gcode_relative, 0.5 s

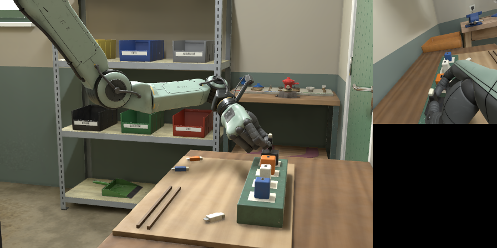R 678 225 901, 75 -11 -65, -14 -99 0, 4, tips 22 39 129, 24 71 131, 8 54 75, -14 52 67. Base. Camera 641 -974 1201, -16 97 -20, 99 16 1

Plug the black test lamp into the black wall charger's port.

G91 G1 X0.1 Y-0.2 Z-2.6 A0.0 B0.0 C0.0 S0.0
